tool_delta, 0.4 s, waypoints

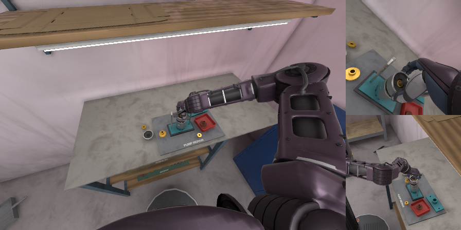R 45 483 385, 0 100 0, -30 0 95, 51, tips 13 5 105, 20 69 106, 5 70 105, -8 36 47, -18 35 43. Base. Head -7 52. Camera 1523, 0 78 62, 100 0 0

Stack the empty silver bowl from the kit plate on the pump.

R500500513500500500486t502522497i499488499m500489498r500499501l500500500 B500500500
